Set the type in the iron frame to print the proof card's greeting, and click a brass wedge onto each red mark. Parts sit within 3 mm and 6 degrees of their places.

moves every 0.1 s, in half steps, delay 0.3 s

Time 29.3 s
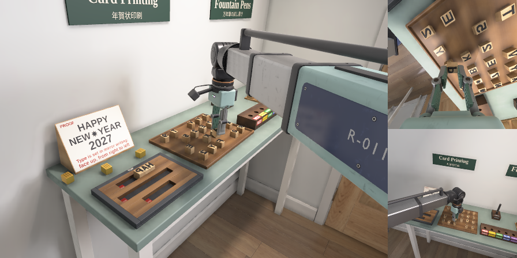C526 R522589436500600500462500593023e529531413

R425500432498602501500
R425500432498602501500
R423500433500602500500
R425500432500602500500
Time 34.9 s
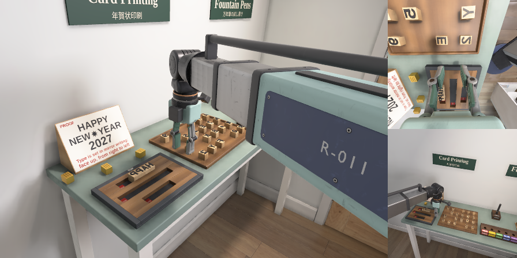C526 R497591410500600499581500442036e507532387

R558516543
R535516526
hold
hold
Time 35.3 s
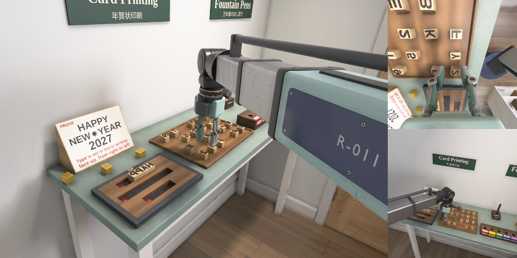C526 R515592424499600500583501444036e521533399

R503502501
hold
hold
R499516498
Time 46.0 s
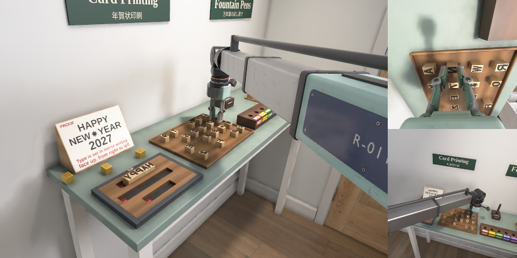C526 R526598479500600500579500439023e530539455

R461456414
R451472388
R441488373
R440496367
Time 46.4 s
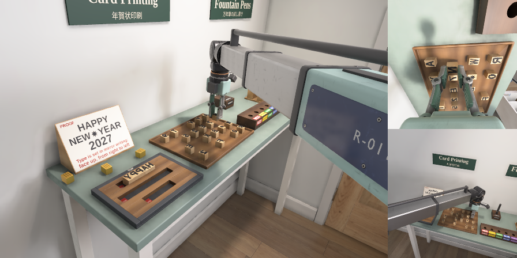C526 R524592476500600500579500439023e528534452

R437498364
R439500363
R437500364
R439500365
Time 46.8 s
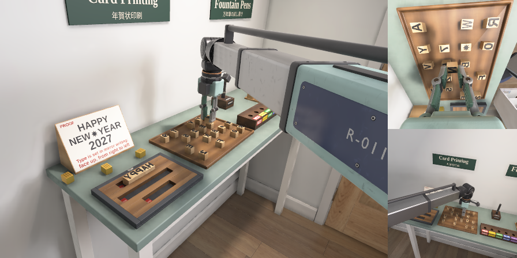C526 R515589457500600500579500439023e521531432

R438500366500502500500
R438500366
R439500365
R440500367
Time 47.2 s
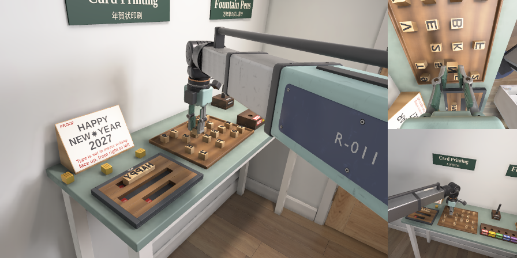C526 R505589435500600500579500439023e512531411

R443502372
R446506384
R459512411
R474516441
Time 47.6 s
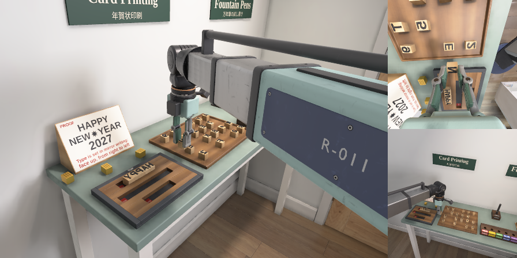C526 R494589413500600501578500438023e504530389

R487514468
hold
hold
hold
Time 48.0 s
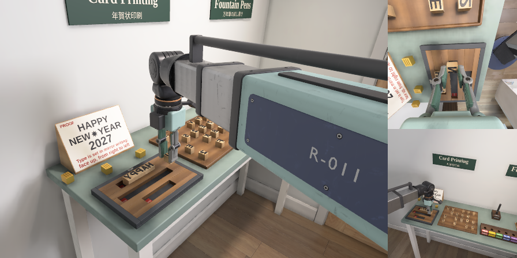C526 R487590397500600501578500438023e499532374

hold
R500508500
R500518500
R500524500
R498526501
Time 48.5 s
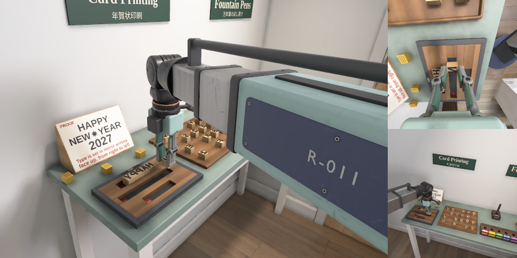C526 R486591395500600500578500438023e498532373

R501526502
R501524502
R504518505
R504514505
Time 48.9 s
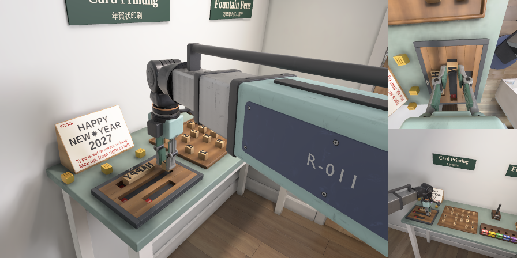C526 R486594395500600500578500438023e498535373

R503508505
hold
hold
R501500502500500500510
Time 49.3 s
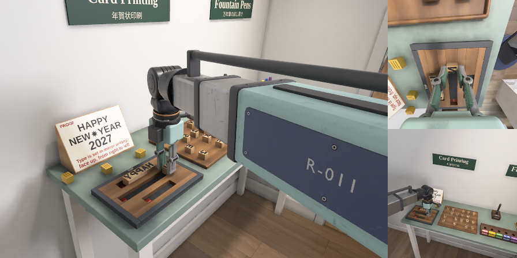C526 R487598395500600500578500438023e498538373

R501500502500500500507
hold
hold
hold
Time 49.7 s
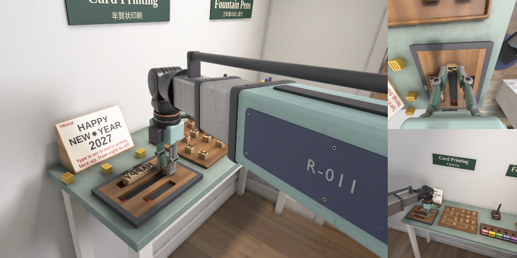C526 R487598396500600500578500438023e498538374

R500488500
R502474504
R513460527
R527456556500500500506
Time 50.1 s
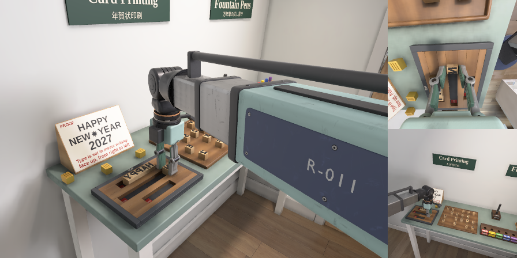C526 R487598396500600500578500438030e499538374

R543466588
R553482610500498500500
R556496617
R554504612
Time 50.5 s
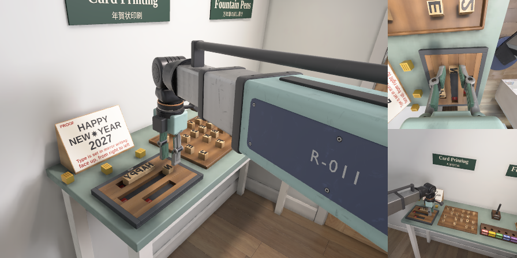C526 R489593399500600500578500438030e500534377

R542512587
R527518556
R514516529
hold
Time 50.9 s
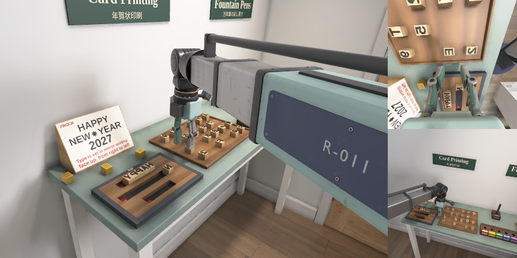C526 R497591417500600500579500439036e507532394

hold
hold
hold
R499514498500498500500
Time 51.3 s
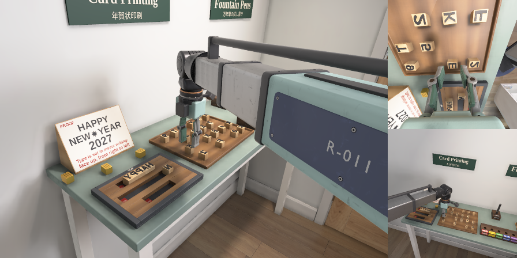C526 R501594425500600500579500439036e509535401

R499528498
R499530498
R500522500
R502512499
hold
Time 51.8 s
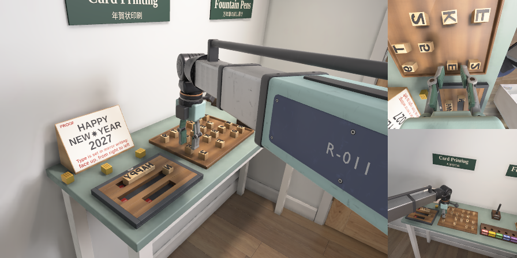C526 R501596424500600500580500439036e509536401

hold
R500500500500500500464
hold
hold
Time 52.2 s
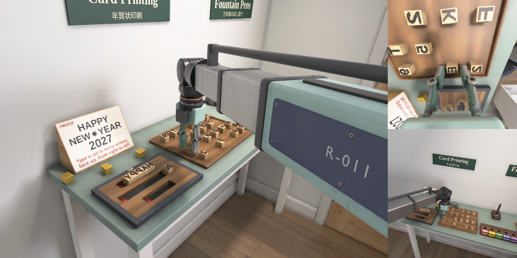C526 R501598424500600500580500439036e509539401

hold
hold
hold
R500490500
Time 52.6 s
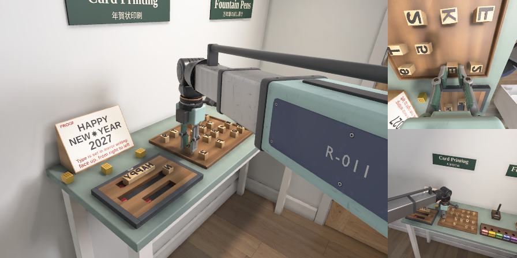C526 R501598424500600500580500439023e509539401

R498476496
R492458484
R481446465
R466454434
R451468408500502500500
R443486390
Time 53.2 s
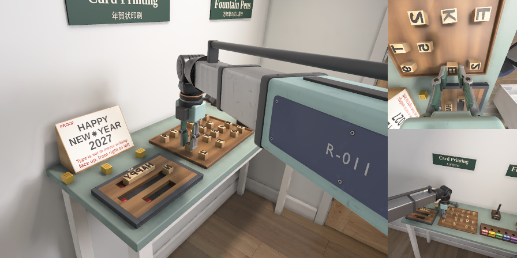C526 R501596424500600500580500439023e509536400

R440496385
R444502389500502500500
R450506402
R463510427
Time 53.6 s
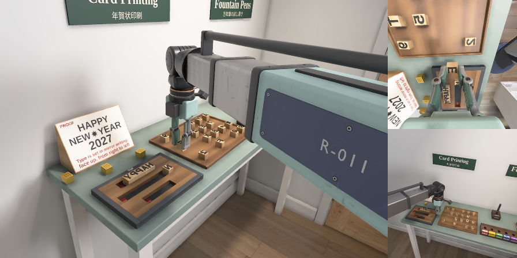C526 R494589411500600500579500439023e504531388

R475514452
R488512475
R495508489
hold
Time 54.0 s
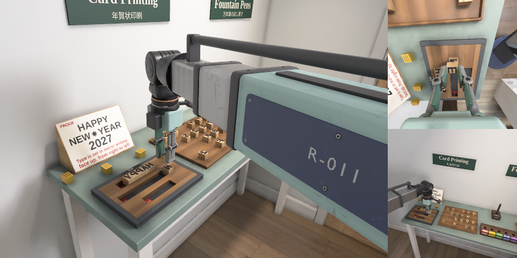C526 R485590394501600501579500438023e497531372

hold
hold
R500508500
R498518501
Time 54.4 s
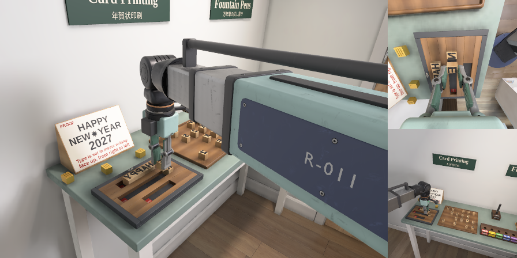C526 R483591391500600500579500438023e496532370

R498526501
R498526501
R501526502
R503522501
R504518503
